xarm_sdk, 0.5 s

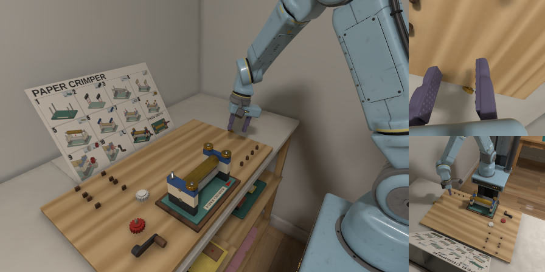R 517 -116 912, 12 17 -98, 73 66 20, 42. Camera 207 479 1277, 50 -69 -52, -81 -59 2
arm.set_servo_cartesian([516.7, -115.6, 912.1, 168.3, -2.7, 132.7])
arm.set_gripper_position(497)

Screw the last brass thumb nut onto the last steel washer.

arm.set_servo_cartesian([526.6, -178.0, 884.2, 168.1, 10.6, 187.4])
